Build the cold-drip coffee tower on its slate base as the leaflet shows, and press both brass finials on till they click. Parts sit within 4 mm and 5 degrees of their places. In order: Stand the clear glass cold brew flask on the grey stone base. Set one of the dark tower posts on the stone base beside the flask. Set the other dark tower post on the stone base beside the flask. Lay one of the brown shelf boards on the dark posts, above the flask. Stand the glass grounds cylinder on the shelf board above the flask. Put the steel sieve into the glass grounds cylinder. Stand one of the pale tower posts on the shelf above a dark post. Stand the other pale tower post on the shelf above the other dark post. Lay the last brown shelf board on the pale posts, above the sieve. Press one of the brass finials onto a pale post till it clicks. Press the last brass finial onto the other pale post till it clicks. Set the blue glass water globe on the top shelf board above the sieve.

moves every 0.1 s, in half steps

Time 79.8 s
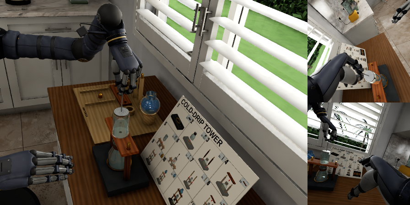C533 R451626367547573549582443506096t515488623i521606624m504606625r487607622l472604602e336621310 L486609437498600500433498574005t514464625i525446626m506442625r490458558l479459554e441610509

L500510502
L500512500
L500516500
L500516500
L500510500
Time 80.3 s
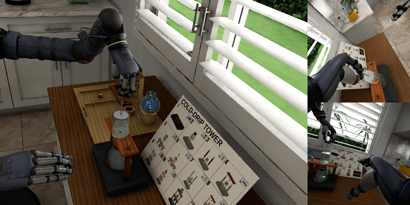C533 R451626367547573549582443506096t515488623i521606624m504606625r487607622l472604602e336621310 L486612437497600499433498574005t514464625i525446626m506442625r490458558l479459554e441613510

hold
hold
hold
L500514502
L500528502
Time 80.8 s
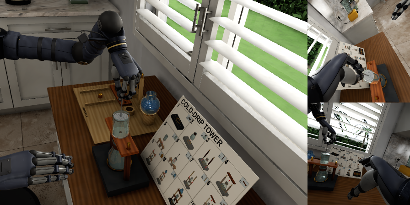C533 R451626367547573549582443506096t515488623i521606624m504606625r487607622l472604602e336621310 L487615437497600499433498574005t514464625i525446626m506442625r490458558l479459554e441614510

L500540500e496522515
L498546500e494524519
L498550500
L500546500
L500536500
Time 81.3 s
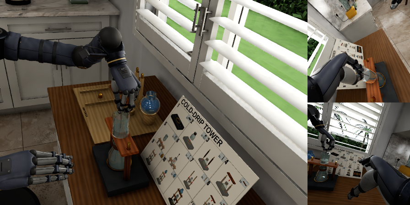C533 R451626367547573549582443506096t515488623i521606624m504606625r487607622l472604602e336621310 L486627437497600499433498574005t514464625i525446626m506442625r490458558l479459554e439621514

L500526500
L500514500
L498504500
hold
hold
Lt501494499i499504499m500503499l500501501
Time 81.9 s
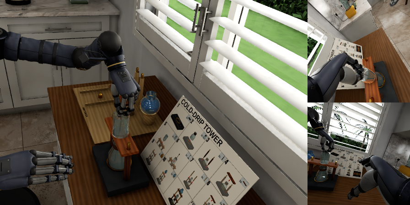C533 R451626367547573549582443506096t515488623i521606624m504606625r487607622l472604602e336621310 L486629437497600499433499574005t514464625i524447626m506442625r490458558l479459554e439623515

Lt500498500i500501500m500501500l500500501
Lt500501500i500499500m500499500l500499500
Lt500502500i500498500m500498500l500499500
Lt500503500i500496500m500496500
Lt500504500i500495500m500496500
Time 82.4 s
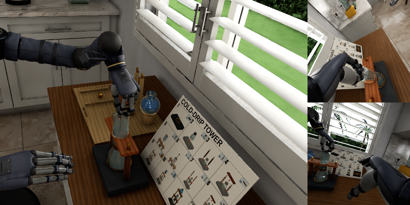C533 R451626367547573549582443506096t515488623i521606624m504606625r487607622l472604602e336621310 L486630437497600499433498574010t514467625i525444626m506440625r490458558l478459554e439623515

Lt501510499i499486499m500489500r500502503l501501502
Lt501508499m500492500r500503504l501502503
Lm500496500r500501506
Lt500501500i500498500l500501502
Lr500499503l500500502
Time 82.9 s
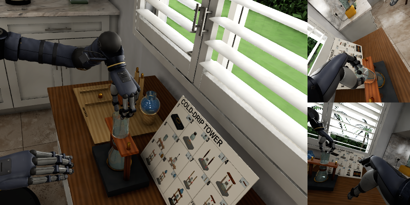C533 R451626367547573549582443506096t515488623i521606624m504606625r487607622l472604602e336621310 L486629437497600499433498574030t515476624i524431625m506431625r490460564l479461558e439623515

Lm501500500r500500502
Lr500500502
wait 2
L500490502t500508500i500492500m500491500
L501478508t500512500i500488500m500487500
L503468524
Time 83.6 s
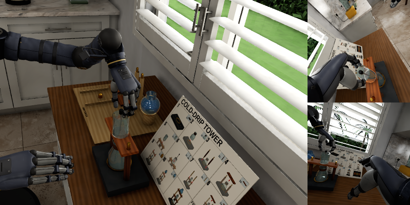C533 R451626367547573549582443506096t515488623i521606624m504606625r487607622l472604602e336621310 L486626438497600499433498574048t515484625i524422625m507421625r490460566l479461559e439622515

L505466544500498500500
L510472571
L512484593500496500500
L513500605
L512510609500496498500
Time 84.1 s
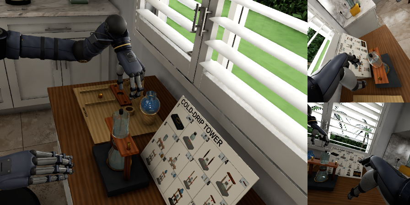C533 R451626367547573549582443506096t515488623i521606624m504606625r487607622l472604602e336621310 L489622460497600499431499573053t515487625i524419625m507418625r490460566l479461559e436620527

L514516609502494498500
L514516607502494500500
L514516607500494500500
L514518607500494500500
L512518609502494500500e458494561
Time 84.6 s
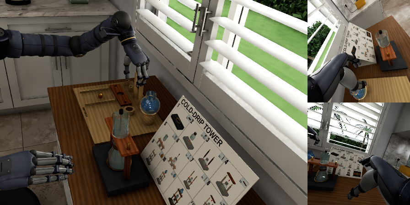C533 R451626367547573549582443506096t515488623i521606624m504606625r487607622l472604602e336621310 L493627489498600499427499568053t515487625i524419625m507418625r490460566l479461559e426623545

L514518609502494500500e458494555
L514518609500494498500
L514518607500494498500
L512518607502494500500
L514516607502494500500
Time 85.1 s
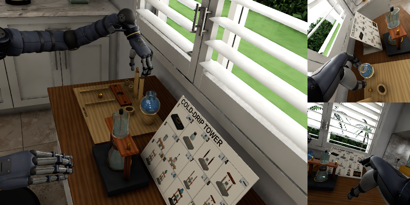C533 R451626367547573549582443506096t515488623i521606624m504606625r487607622l472604602e336620310 L497632519499600500423499564053t515487625i524419625m507418625r490460566l479461559e416622557

L513518605500494500500
L513522605
L511526599502496500500
L511528587
L509528561
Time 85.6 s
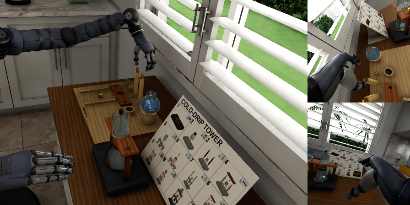C533 R451626367547573549582443506096t515488623i521606624m504606625r487607622l472604602e336620310 L500638544499600500421500562053t515487625i524419625m507418625r490460566l479461559e411620562

L504526536
L502518518500498498500
L501508508
L500502502500500500500
hold
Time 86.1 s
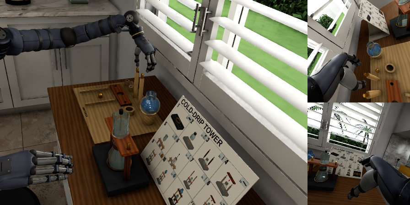C533 R451626367547573549582443506096t515488623i521606624m504606625r487607622l472604602e336620310 L501641548500600500421500561053t515487625i524419625m507418625r490460566l479461559e410621562

hold
hold
hold
L498524500t500493500i500505500m500505500
L498550500
L498558500i500505500m500505500
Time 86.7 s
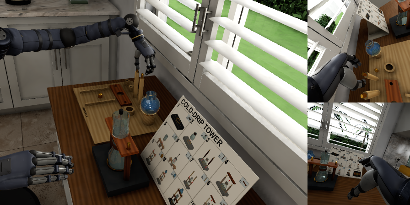C533 R451626367547573549582443506096t515488623i521606624m504606625r487607622l472604602e336620310 L501647548500600500421500561045t515482625i524423625m507422625r490460566l479461559e409623563

L500550500t500496500i500505500m500505500
L500542500t500496500i500505500m500505500
L500534500t500496500i500505500m500505500e489500507
L498526500t500496500i500504500m500505500e493498507
L498516500t500495500i500504500m500504500e496504502
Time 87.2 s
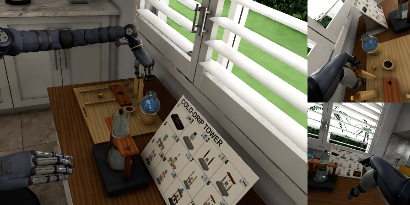C533 R451626367547573549582443506096t515488623i521606624m504606625r487607622l472604602e336621310 L501657548500600500421500561032t515477625i524430625m507430625r490460566l479461559e406624564

Lt500495500i500504500m500505500
L500502500t500495500i500504500m500505500
Lt500495500i500504500m500505500
L500500500t500495500i500504500m500505500
Lt500495500i500505500m500505500
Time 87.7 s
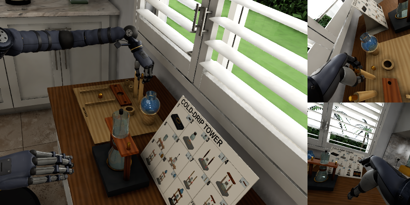C533 R451626367547573549582443506096t515488623i521606624m504606625r487607622l472604602e336621310 L501658548500600500421500561018t515470625i524437625m507437625r490460566l479461559e406625564

Lt500500499i500505500m500499500
Lt500497499i500501500m500501500
Lt500491497i499501499m499504498r500500499
Lt501486497i499503499m499506498r500500497l501500498
Li499505499
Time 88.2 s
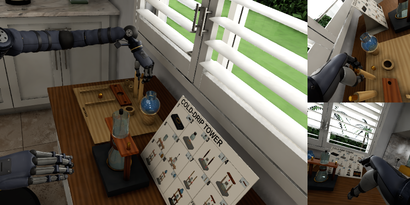C533 R451626367547573549582443506096t515488623i521606624m504606625r487607622l472604602e336621310 L501658548500600500421500561015t515468624i524438625m506437625r490460565l479461559e406625564

Lt501489497i499505498m500506498r500500497l501499497
L500498500i499506498r500500497
L500492500r500500497l500500498
L500484500t500490497r500500497l500500498
L500468500
